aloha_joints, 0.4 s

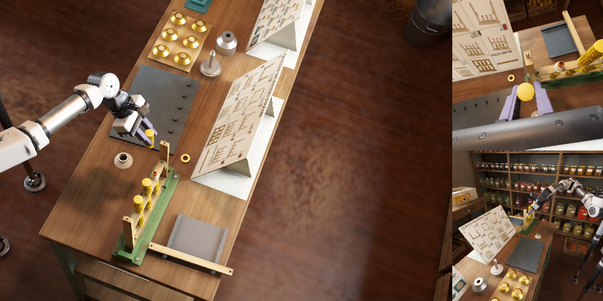R joints 56 108 -84 126 -105 74 76, 741 62 1029, 57 0 -82, 0 -100 0, 24. Torso joints 640. Base. Camera 1050 -661 2404, -6 49 -87, 94 32 12
[0.983, 1.894, -1.462, 2.200, -1.841, 1.286, 1.333, 0.22, 0.640, 0.000, 0.000, 0.000]

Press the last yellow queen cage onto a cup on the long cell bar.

[1.139, 1.882, -1.400, 2.185, -1.776, 1.257, 1.168, 0.13, 0.640, 0.000, 0.000, 0.000]
